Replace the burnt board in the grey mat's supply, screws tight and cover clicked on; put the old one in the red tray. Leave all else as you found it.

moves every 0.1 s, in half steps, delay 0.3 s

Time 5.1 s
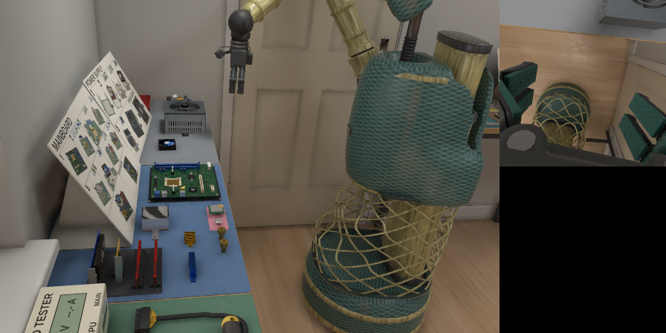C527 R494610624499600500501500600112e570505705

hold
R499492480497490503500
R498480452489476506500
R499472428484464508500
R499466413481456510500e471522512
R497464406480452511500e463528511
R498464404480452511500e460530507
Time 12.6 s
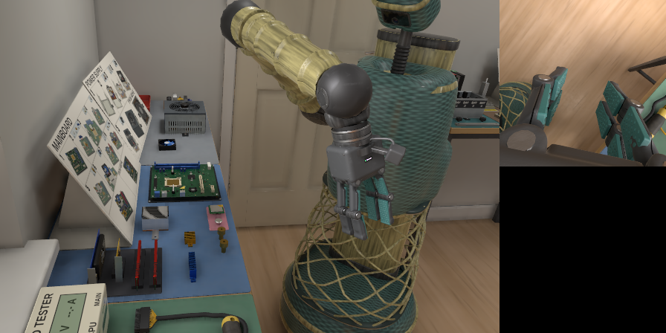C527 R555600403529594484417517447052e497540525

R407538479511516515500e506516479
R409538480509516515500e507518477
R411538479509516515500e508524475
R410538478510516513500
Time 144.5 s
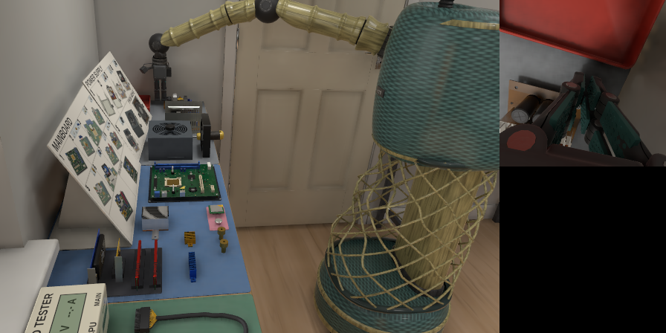C527 R409649703500600500482500598008e520546690

R500496500
hold
hold
hold
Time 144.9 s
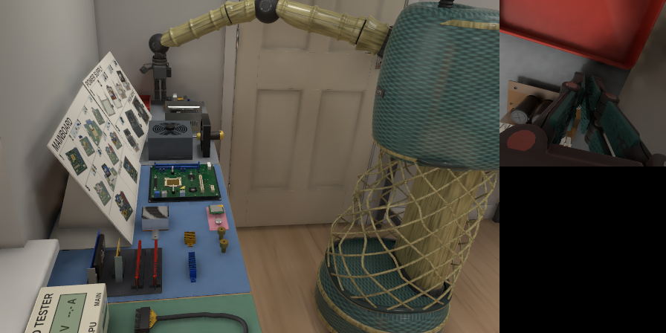C527 R409649703500600500482500598008e520546690

R501486498
R501474498
R501470498
R503476499
R500484500
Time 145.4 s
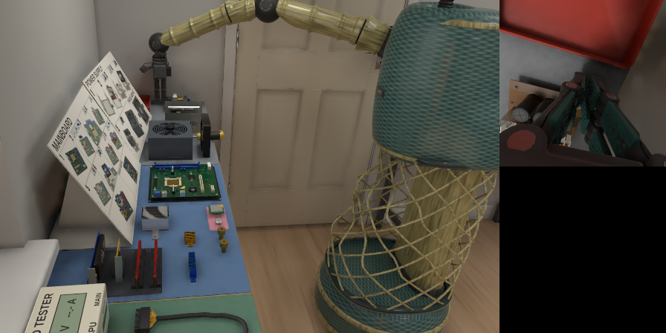C527 R408647703499600500482500598008e520546690

hold
hold
hold
hold
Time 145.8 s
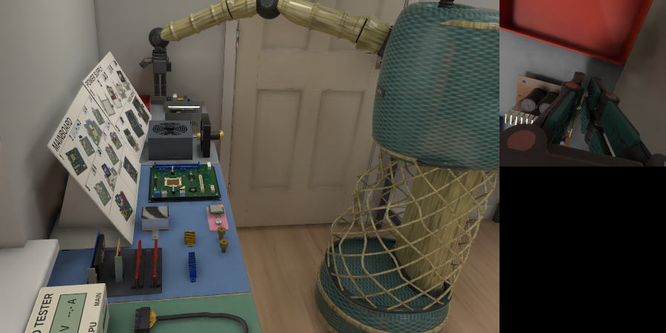C527 R408643703499600500482500598008e521542690

hold
R501498498
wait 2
R503508499
R504518500
R503522499
R501516498
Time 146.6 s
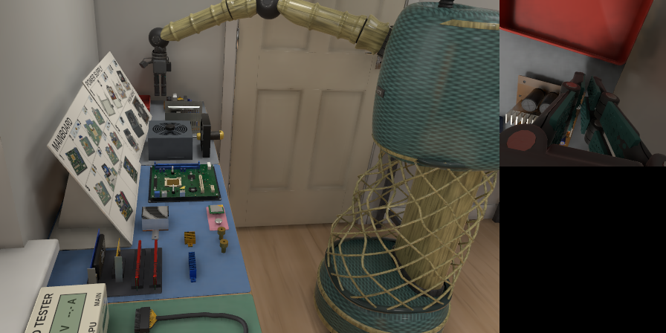C527 R408643703500600500482500598008e521543690

R501508498
hold
hold
hold
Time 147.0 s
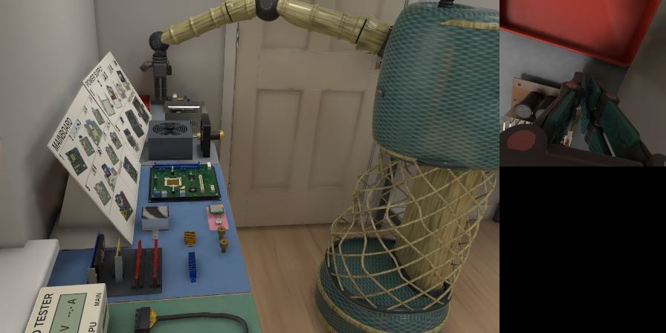C527 R409647703500600500482500598008e520545690

R500500500
R502500501
R502502501
R500502500
R501504498
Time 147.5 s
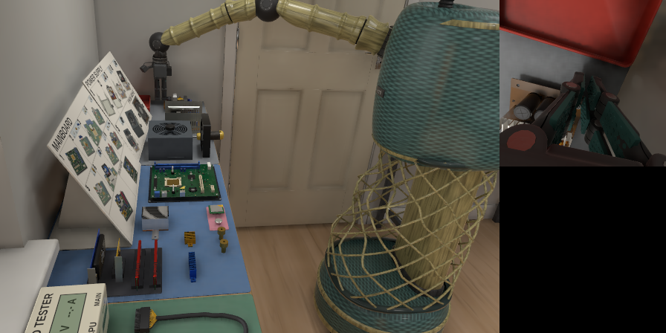C527 R409648703500600500482500598008e520545690

R501504498
R500504500
R500504500
R501504498
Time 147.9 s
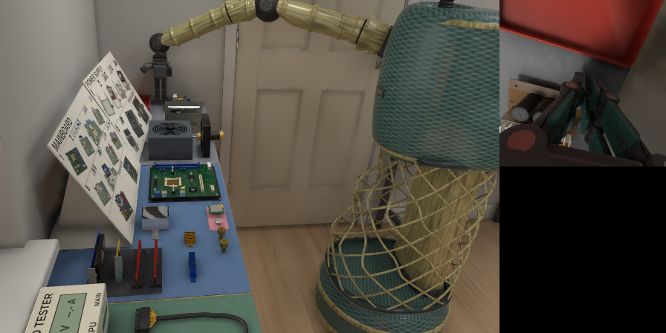C527 R409649703500600500482500598008e520545690

R501504498
R501504498
hold
hold
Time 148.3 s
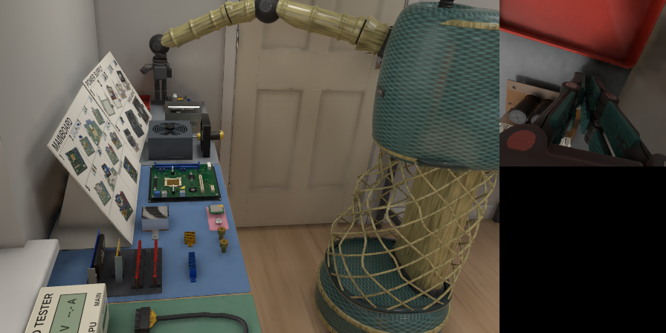C527 R409650703500600500482500598008e520546690

R500498500
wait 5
R501496498500500500510
R501496498500500500506
hold
hold
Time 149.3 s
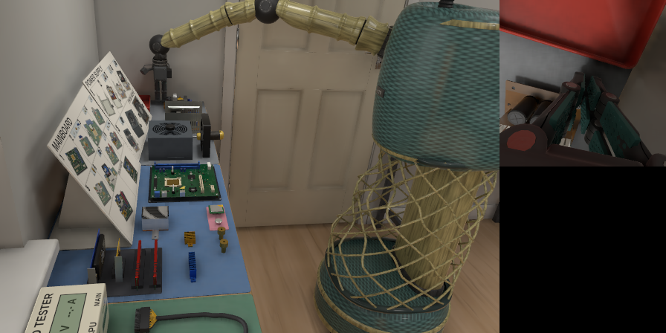C527 R409650703500600500482500598008e520547690

hold
hold
R502472501
R500444500
R501416498
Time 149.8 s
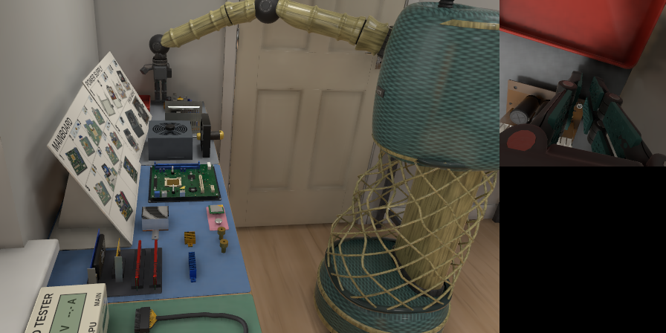C527 R409650703500600500482500598014e520547690

R505408493501504498503
R518420477501524498500
R535446456500548500500
R549470438500570500500
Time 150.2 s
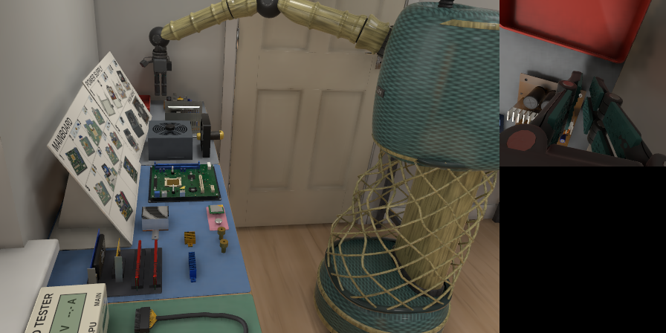C527 R409639703499600500482500598014e521540690

R560486427500582500500
R566496423501586498500
R566496423501586498500
R566496423500584500500
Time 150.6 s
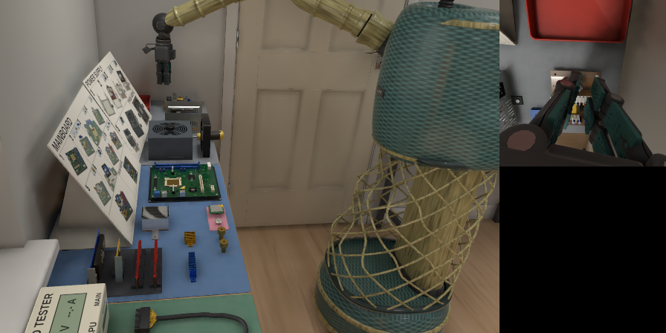C527 R416627695499600500515500599017e526521686

R566496423500582500500
R568498424498578499500
R565498425498576499500e525452417
R563498424501576498500e527458412
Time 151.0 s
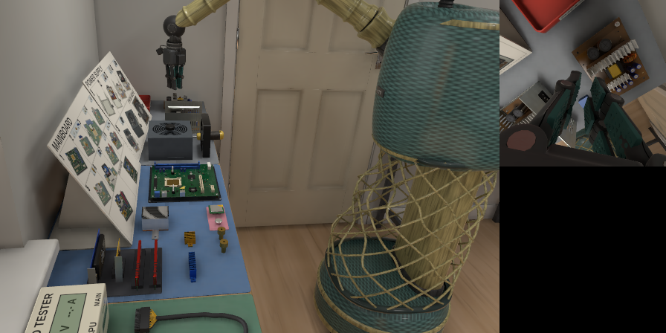C527 R430627678499600500572500569017e531503671

R564498423501574498500e528464406
R563498420500572500500e532470401
R562498422498572499500
R560498423498570499500
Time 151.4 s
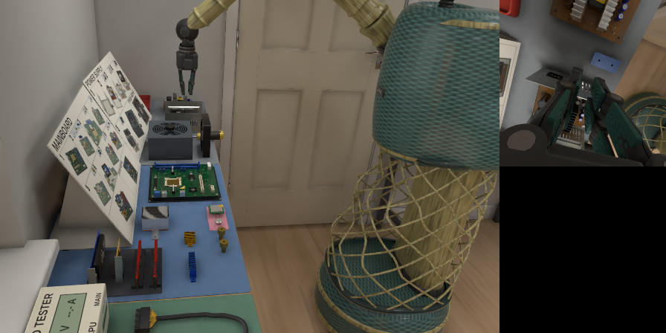C527 R445626662499600500598501517017e537492652

R555500429501564498500
R538510449501546498500
R520520472500524500500
R506518490498508499500
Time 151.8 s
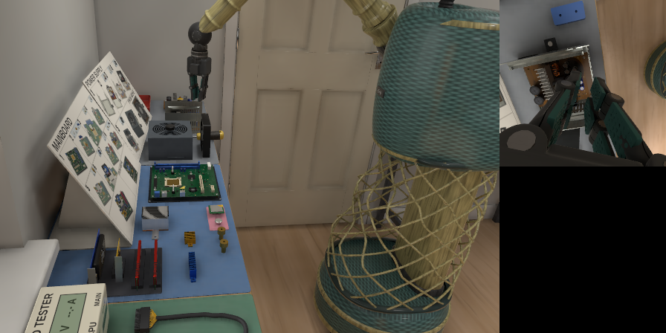C527 R459626645499600500593501463017e545486630

hold
hold
R503498499500500500500
R500504500
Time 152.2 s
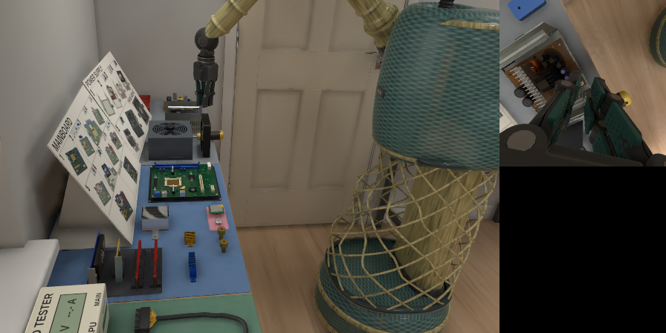C527 R464629637500600500582501443017e548487620

R501520498
R503536497
R502544496
R501544498
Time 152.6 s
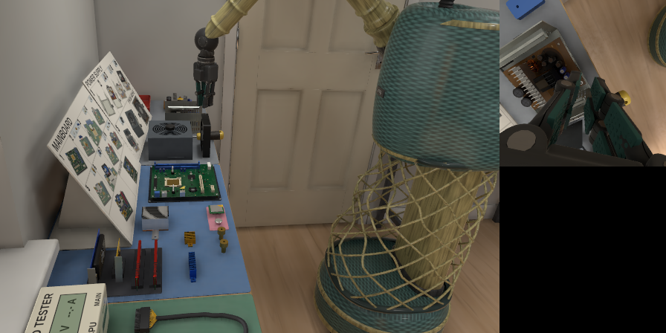C527 R464630637500600500582500443017e547487620

R503544499
R500544500
R500542500
R500536500
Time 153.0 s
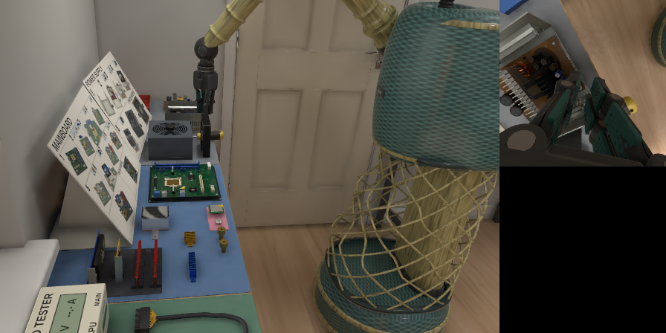C527 R465639636500600500582500443017e543492620

R502520501
R502506501
hold
hold
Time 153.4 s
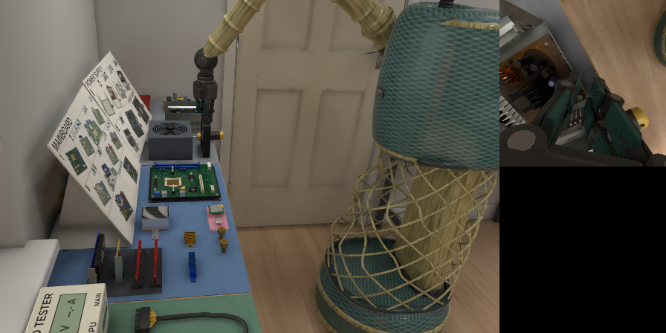C527 R464648636500600500582500443017e539497621

hold
R500502500
R501504498
R501508498
R500508500
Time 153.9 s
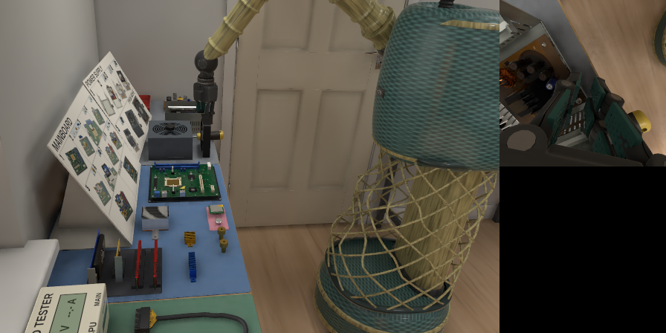C527 R465649636500600500582500443017e539498621

R500508500
R500506500
R500508500
R500508500
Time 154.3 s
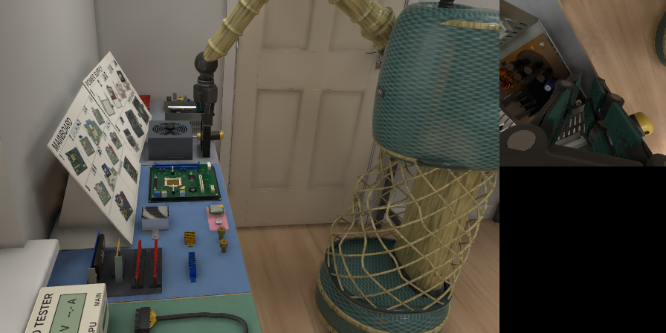C527 R465650636500600500582500443017e538499621

R500508500
R500506500
R500500500
hold
